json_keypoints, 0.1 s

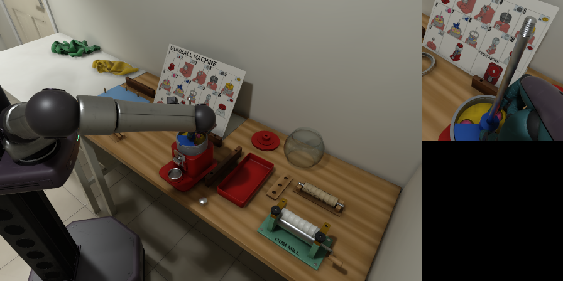R 550 30 167, -33 25 -91, 57 82 2, 11, tips 14 30 124, 15 65 125, 7 45 63, -10 43 56, -22 41 51. Base. Camera 485 -736 823, 13 73 -67, 99 -17 0
{"arm": {"points": [590.1, -0.7, 275.7, 541.3, 17.2, 166.5, 558.7, 42.4, 167.1], "thumb": [14.4, 29.5, 123.8], "index": [14.9, 65.4, 125.3], "middle": [6.6, 44.9, 62.8], "ring": [-10.0, 42.7, 56.2], "little": [-21.6, 41.3, 51.2]}, "base": [0.0, 0.0, 0.000]}

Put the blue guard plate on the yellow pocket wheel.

{"arm": {"points": [590.3, -0.4, 273.3, 544.3, 21.5, 164.2, 555.5, 38.1, 164.6], "thumb": [14.9, 40.7, 120.8], "index": [17.5, 52.0, 121.4], "middle": [6.6, 44.4, 63.5], "ring": [-10.5, 42.3, 56.5], "little": [-20.9, 40.5, 52.0]}, "base": [0.0, -0.2, 0.000]}
